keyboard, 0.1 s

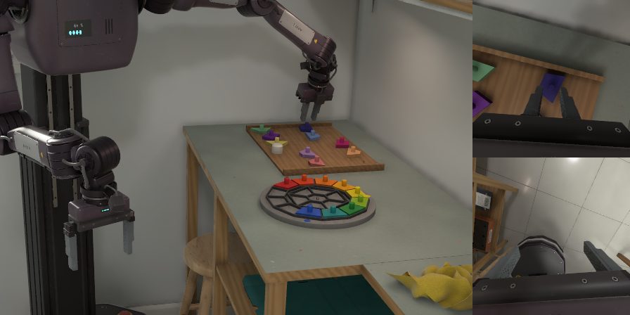R -251 654 1265, 0 100 0, -79 0 -62, 110. L 256 627 2231, -13 94 31, 92 0 38, 28. Base. Camera 1465, 1 33 94, 100 -3 0

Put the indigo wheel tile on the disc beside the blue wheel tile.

L> f6 w2
